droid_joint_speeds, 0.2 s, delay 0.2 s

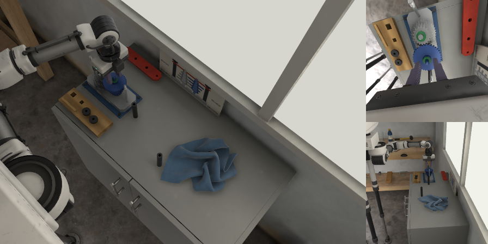R joints -86 87 84 111 -89 -97 65, 638 245 139, -1 1 -100, 100 2 -1, 31. Torso joints 661. Base. Camera 292 -294 1081, 37 25 -90, 67 -73 7

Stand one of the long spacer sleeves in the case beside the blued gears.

[0.14, 0.09, -0.10, 0.47, -0.21, -0.03, -0.63, 0.72, 0.005, 0.000, 0.000, 0.00]
